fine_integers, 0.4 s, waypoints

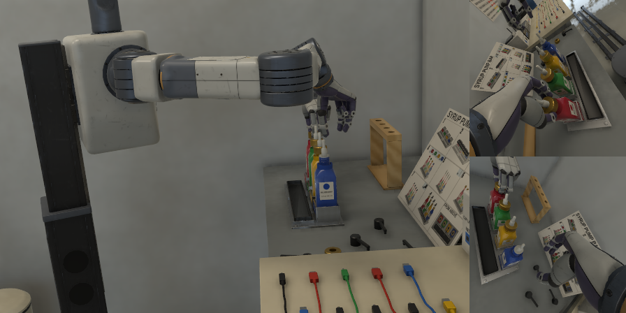R 560 -181 272, 0 0 -100, 94 33 0, 49, tips 15 15 124, 24 79 125, 6 79 125, -10 40 66, -21 39 59. L 670 135 186, 0 -1 -100, 14 99 -1, 33, tips 14 -23 124, 23 -70 125, 6 -72 125, -10 -43 56, -22 -42 51. Base. Camera -142 -1372 587, 32 91 -26, 93 -36 -9
56045,-18078,27237,18142,25618,10,4929,1486,1466,12440,2359,7870,12538,606,7919,12549,-962,4012,6600,-2133,3936,5933,66960,13515,18625,2231,31290,-143,3310,1370,-2252,12427,2342,-6959,12502,595,-7165,12503,-1007,-4295,5584,-2203,-4188,5075,0,0,0

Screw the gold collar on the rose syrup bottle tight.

56033,-17974,27235,18139,25615,1,4971,1487,1477,12442,2355,7863,12539,604,7996,12539,-965,4024,6593,-2086,3937,5857,66923,13645,18581,-7789,30398,-66,4876,1481,-1515,12426,2361,-8034,12506,600,-7768,12505,-1005,-4033,6050,-2156,-3978,5433,11,9,-5
